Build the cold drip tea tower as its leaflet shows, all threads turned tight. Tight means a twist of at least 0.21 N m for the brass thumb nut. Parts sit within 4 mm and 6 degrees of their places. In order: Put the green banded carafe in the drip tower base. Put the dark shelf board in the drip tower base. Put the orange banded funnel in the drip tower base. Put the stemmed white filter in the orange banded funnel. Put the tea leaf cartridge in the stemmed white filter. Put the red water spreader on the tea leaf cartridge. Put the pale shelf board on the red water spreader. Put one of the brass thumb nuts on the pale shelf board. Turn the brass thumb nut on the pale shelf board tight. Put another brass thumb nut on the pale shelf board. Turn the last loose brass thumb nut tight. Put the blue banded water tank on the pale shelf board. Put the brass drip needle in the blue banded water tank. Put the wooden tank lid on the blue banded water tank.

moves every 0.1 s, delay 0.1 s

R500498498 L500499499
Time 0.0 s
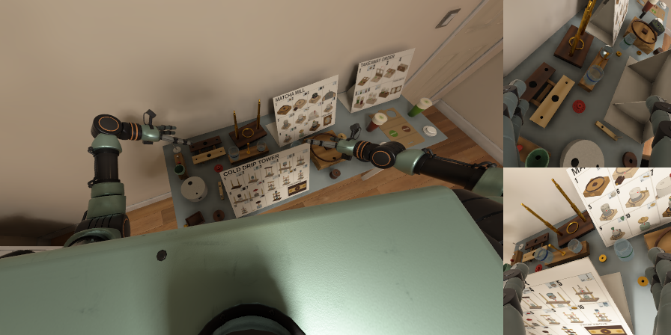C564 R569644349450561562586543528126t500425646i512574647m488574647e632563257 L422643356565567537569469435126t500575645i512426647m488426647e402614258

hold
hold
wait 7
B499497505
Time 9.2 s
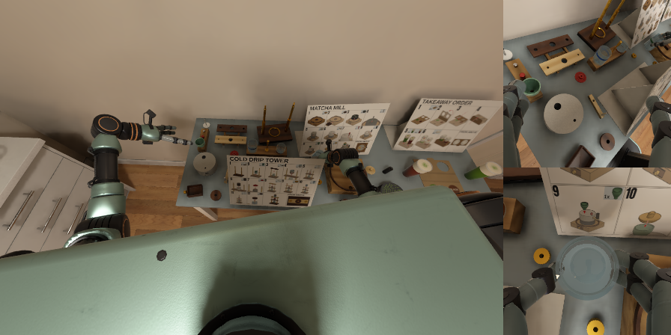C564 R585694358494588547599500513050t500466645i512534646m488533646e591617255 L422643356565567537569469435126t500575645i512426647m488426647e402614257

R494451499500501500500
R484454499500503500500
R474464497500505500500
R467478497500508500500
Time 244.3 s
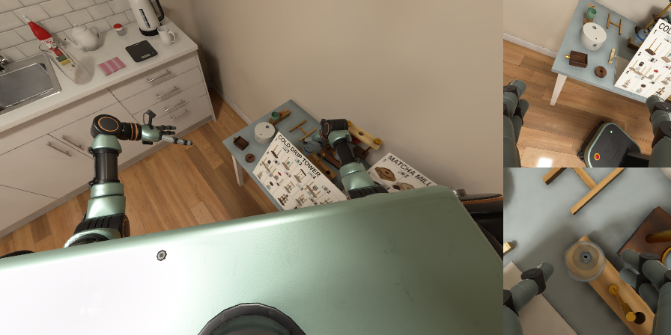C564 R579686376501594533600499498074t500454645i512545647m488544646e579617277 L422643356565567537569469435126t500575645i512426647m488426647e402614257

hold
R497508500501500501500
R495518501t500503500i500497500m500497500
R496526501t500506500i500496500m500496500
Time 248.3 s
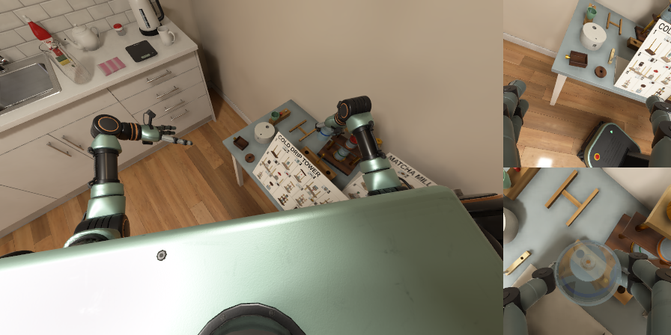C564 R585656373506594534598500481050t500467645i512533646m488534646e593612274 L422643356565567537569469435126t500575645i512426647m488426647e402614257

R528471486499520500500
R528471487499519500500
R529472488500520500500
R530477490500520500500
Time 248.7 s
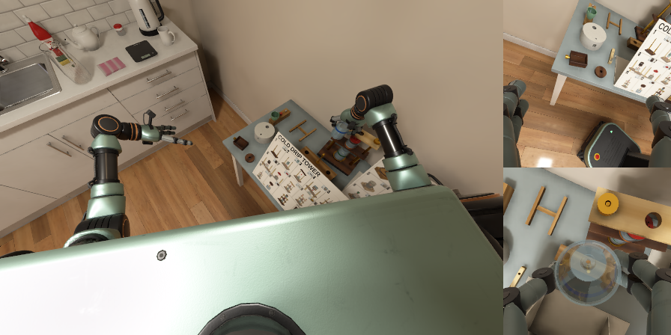C564 R597644368515594531589500455050t500467645i512533646m488534646e604604273 L422643356565567537569469435126t500575645i512426647m488426647e402614257

R533481493500520500500
R534488497500519500500
R535494501500517500500
R533500506500513499500
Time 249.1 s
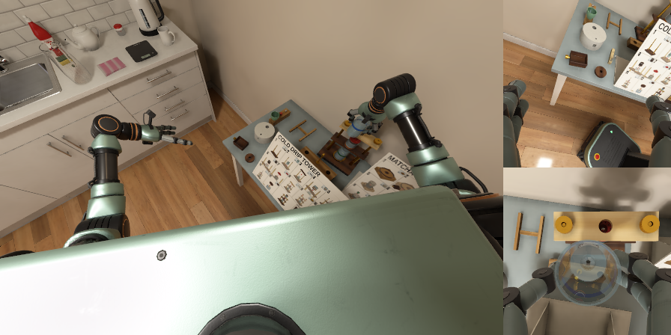C564 R612637365524594524571501429050t500467645i512533646m488534646e613594274 L422643356565567537569469435126t500575645i512426647m488426647e402614257

R528505510500508499500
R522509512
R517509511500501500500
R509505506
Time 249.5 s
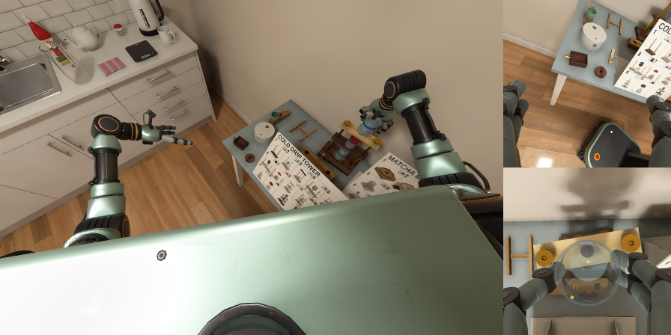C564 R622639369526594521563500423050t500467645i512533646m488534646e612594277 L422643356565567537569469435126t500575645i512426647m488426647e402614257

hold
hold
hold
hold
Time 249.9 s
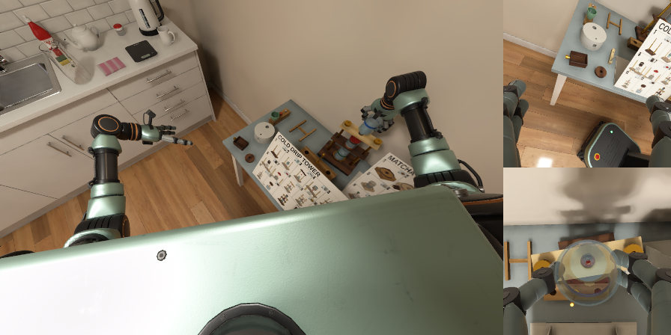C564 R625641371526594521563500422050t500467645i512533646m488534646e610595279 L422643356565567537569469435126t500575645i512426647m488426647e402614257

hold
R500499500
R500499500
R499500500
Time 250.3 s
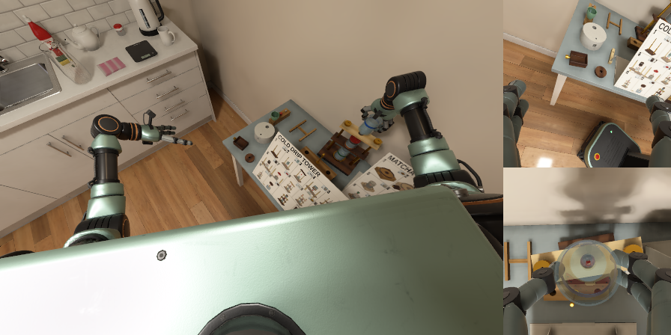C564 R625641371526594522563500423050t500467645i512533646m488534646e610595279 L422643356565567537569469435126t500575645i512426647m488426647e402614257

R499502499
R499503499
R499504498
R499504499
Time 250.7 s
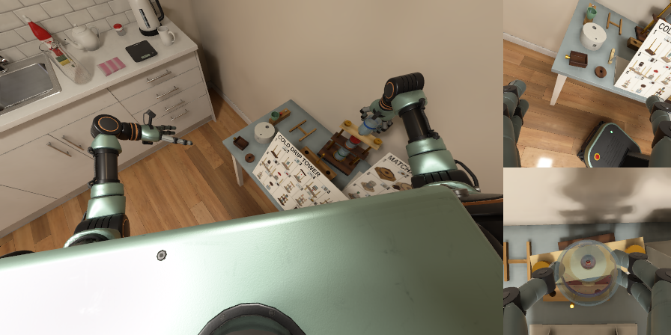C564 R625642371526594521563500423050t500467645i512533646m488534646e609596279 L422643356565567537569469435126t500575645i512426647m488426647e402614257

R500504499
R500504499
R500504498
R499504498
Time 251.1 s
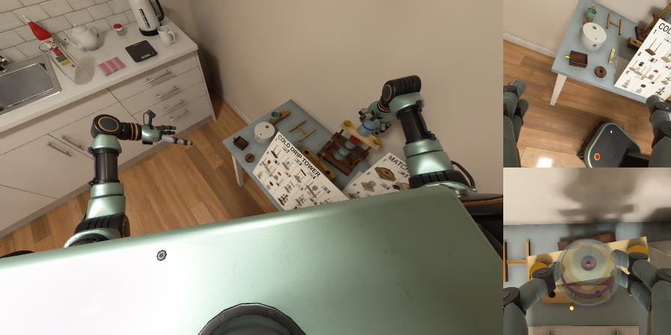C564 R625645371526594521563500423050t500467645i512533646m488534646e609597279 L422643356565567537569469435126t500575645i512426647m488426647e402614257

R499503498
R499503499
R500504499
R500503499
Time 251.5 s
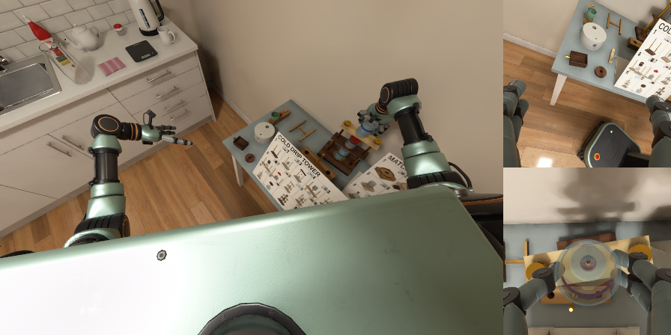C564 R625647371526594521563500422050t500467645i512533646m488534646e608598279 L422643356565567537569469435126t500575645i512426647m488426647e402614257

hold
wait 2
R500500499t500514497i500489498m500489498
Rt500505500i500496500m500496500
Rt500499500i500501500m500501500
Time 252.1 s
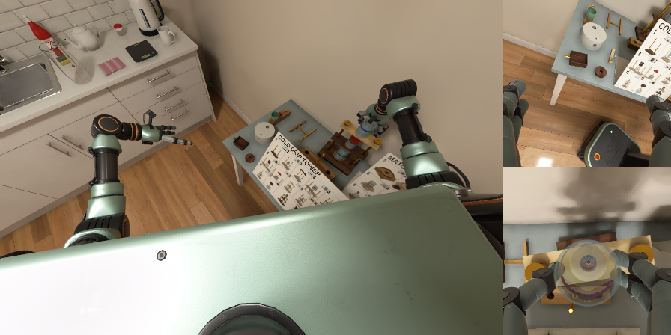C564 R625647371526594522563500423050t500466645i512533646m488534646e608598279 L422643356565567537569469435126t500575645i512426647m488426647e402614257

Rt500498500i500502500m500502500
Rt500497500i500503500m500503500
Rt500496500i500504500m500504500
Rt500492500i500507500m500507500
Rt500494500
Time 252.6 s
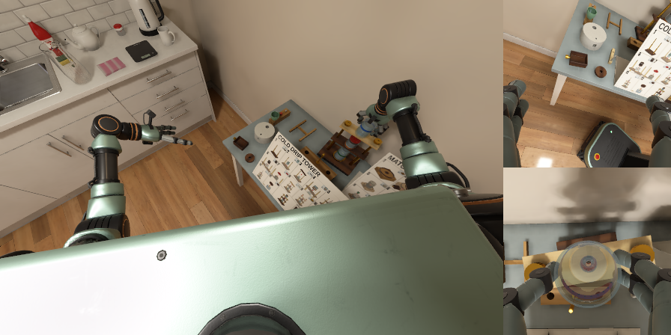C564 R625648371526594522563500423057t500463645i512536647m488537646e607598279 L422643356565567537569469435126t500575645i512426647m488426647e402614257

hold
Ri500502500
hold
hold
R500490499
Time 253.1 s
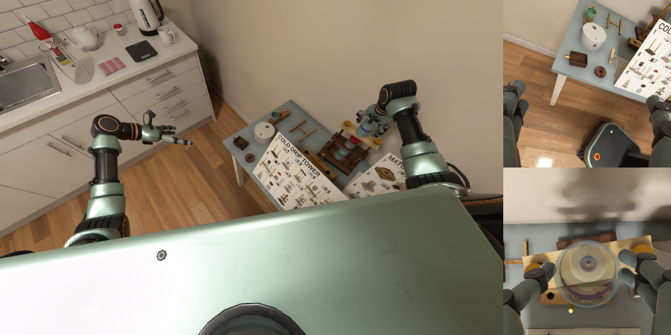C564 R625648371526594522563500423068t500457645i512542647m488542646e608598279 L422643356565567537569469435126t500575645i512426647m488426647e402614257

R499480498
R499469498
R498465497t500504500i500496500m500496500
R492466494t500512500i500488500m500488500
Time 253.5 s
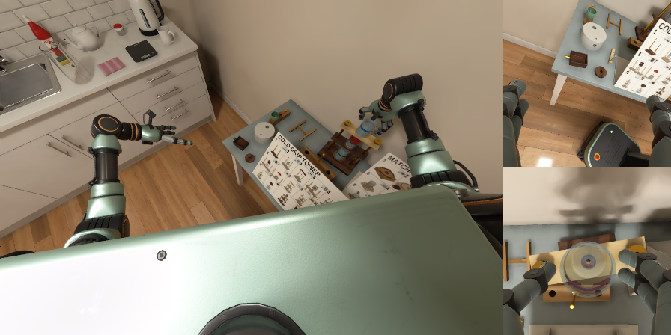C564 R625641371526594522563500423068t500457645i512542647m488542646e610595279 L422643356565567537569469435126t500575645i512426647m488426647e402614257

R483472489501501502500t500512500i500488500m500488500
R473487482503502504500t500512500i500488500m500488500
R467503477504502506500t500511500i500489500m500488500
R468522479504502507500t500505499i500496499m500497499
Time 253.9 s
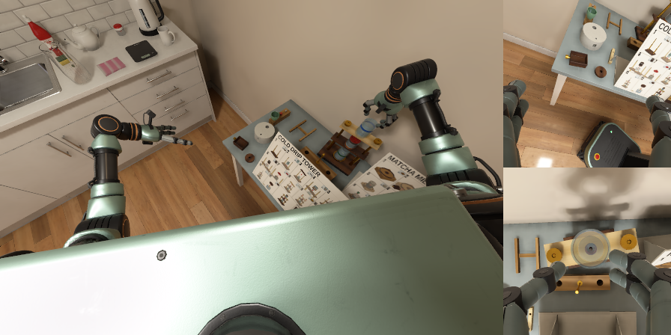C564 R619631367525594523562503422045t500469646i512530647m488531647e615591276 L422643356565567537569469435126t500575645i512426647m488426647e402614257

R473537485504502508500t500503500i500498500m500498500
R475546490503502507500t500503500i500498500m500498500
R475547494502501504500t500510498i500493499m500492499
R474547495502501503500t500501500i500499500m500499500
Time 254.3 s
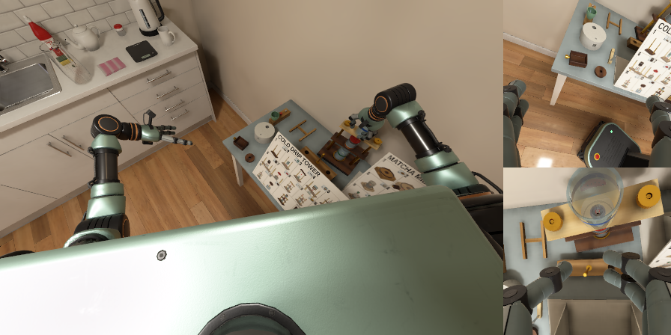C564 R606644362516595528559513420033t500476645i512525646m488525646e615595268 L422643356565567537569469435126t500575645i512426647m488426647e402614258

R473548495502501503500t500506498i500495499m500495499
R474548494502501503500t500496501i500501501m500501501
R476546494501500503500
R481538496496501504500m500501501
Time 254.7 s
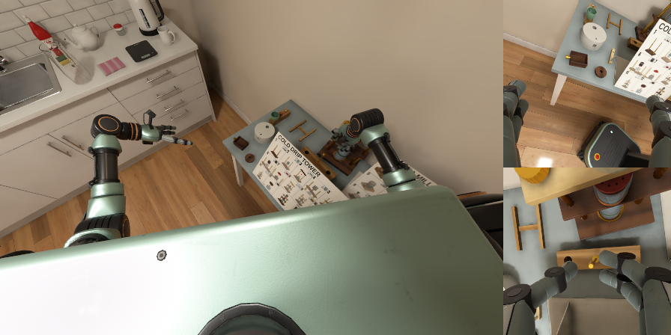C564 R596664360513595530557518420023t500481644i512520646m488521646e602609264 L422643356565567537569469435126t500575645i512426647m488426647e402614257

R486530499490501504500
R493519501487500504500
R497512500487500504500
R499506500489500503500
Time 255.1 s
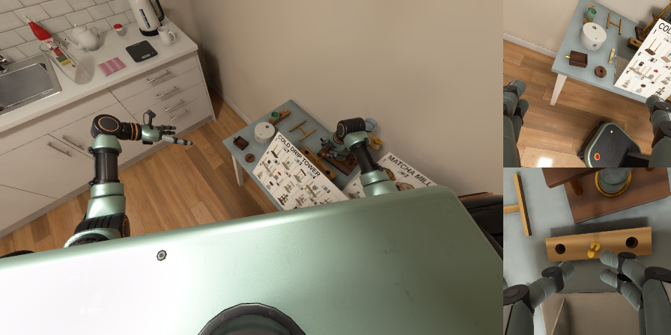C564 R590678359507598519556512418028t500477645i512522647m488522647e591615269 L422643356565567537569469435126t500575645i512426647m488426647e402614257

R500502499492500502500
R500500498495500501500
hold
hold
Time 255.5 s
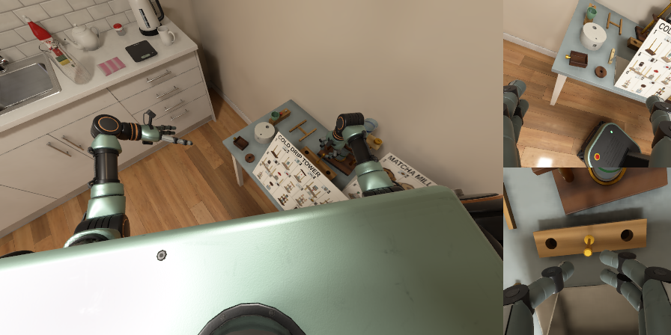C564 R589680359504600507556503417028t500477645i512522647m488522647e588614275 L422643356565567537569469435126t500575645i512426647m488426647e402614257

hold
R500507500
R500515500t500503500i500497500m500497500
R501520499t500504499i500496499m500496499
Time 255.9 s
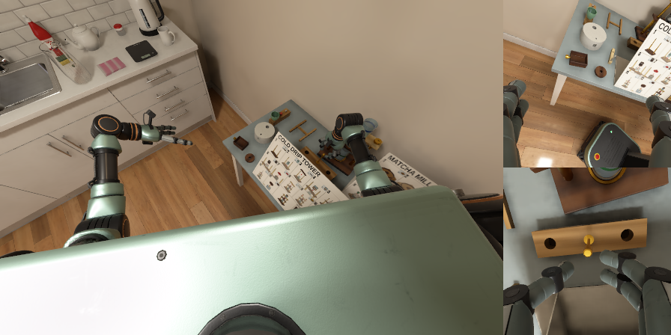C564 R589683359504600506556503417027t500477645i512522647m488521647e586615276 L422643356565567537569469435126t500575645i512426647m488426647e402614257

R501519500500501501500t500503500i500497500m500497500
R500516500t500504499i500496499m500496499
R500511499t500509497i500493498m500493498
R500506498t500500501i500501500m500501500
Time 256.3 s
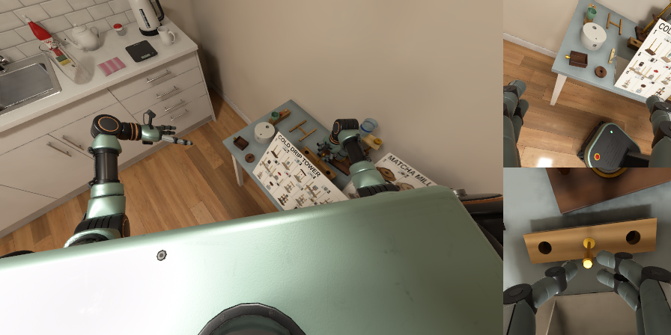C564 R590690359503600506555503416019t500482645i512517646m488517646e585615278 L422643356565567537569469435126t500575645i512426647m488426647e402614257

R500502499i500502501m500502501
Rt500495502
hold
Rt500505500i500496500m500496500
Ri500495500m500495500
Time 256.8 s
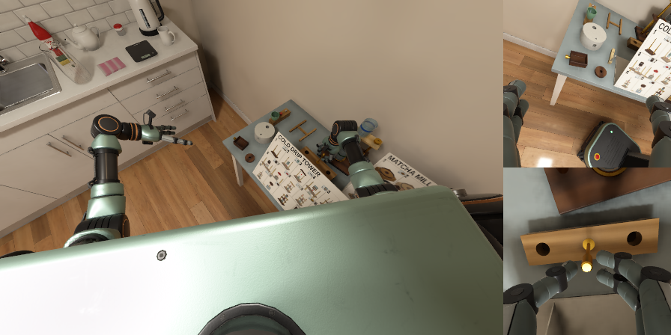C564 R590691359503600506555503416020t500481646i512518647m488518647e584615278 L422643356565567537569469435126t500575645i512426647m488426647e402614257

Rt500505500i500495500m500495500
Rt500505500i500495500m500495500
Rt500505500i500495500m500495500
Rt500505500i500495500m500495500
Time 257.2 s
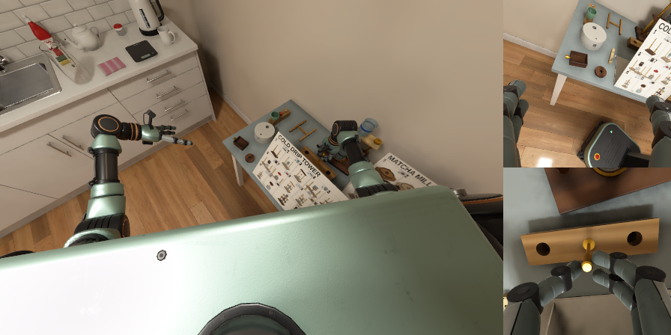C564 R590691359503600506555503416009t500487646i512513647m488513647e584615278 L422643356565567537569469435126t500575645i512426647m488426647e402614257

Rt500500499i500500499m500495500
Ri500500499m500495500
Rt500505498i500495498m500499499
Rt500509497i500493498m500498498
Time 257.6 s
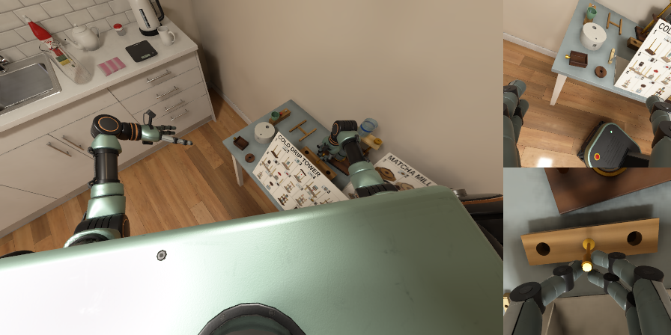C564 R590691359503600506555503416005t500488645i512513647m488506647e584615278 L422643356565567537569469435126t500575645i512426647m488426647e402614257

Rt500511496i500490497m500496497
Rt500509497
Ri500489496
Rt500507497
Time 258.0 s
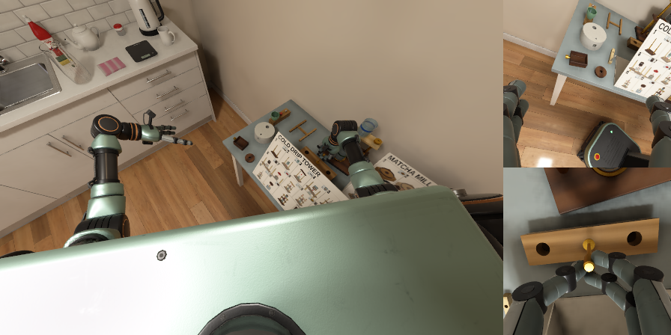C564 R590691359503600506555503416000t500491645i512513647m488503644e584615278 L422643356565567537569469435126t500575645i512426647m488426647e402614257

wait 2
R500489499
R500479499
R500470499502500499500
R500465498504500499500
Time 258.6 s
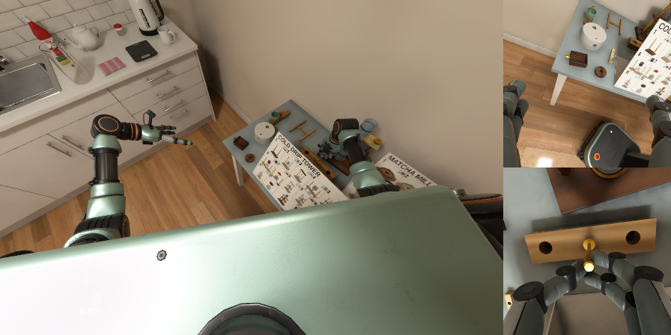C564 R590687359503600506555503416000t500491645i512513647m488503644e585615277 L422643356565567537569469435126t500575645i512426647m488426647e402614257

R500457498508500498500
R501450497511500497500
R501446497513499496500
R503444497512499497500
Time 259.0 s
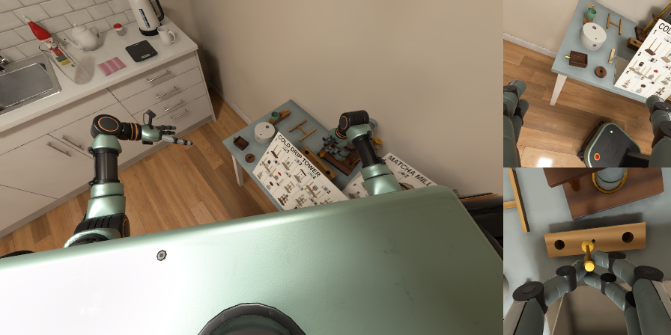C564 R590671359506598516555510417000t500492645i512513647m488503644e594613270 L422643356565567537569469435126t500575645i512426647m488426647e402614257

R507444497508496498500
R513446497503492499500
R519447498498489499500
R524447498494487500500
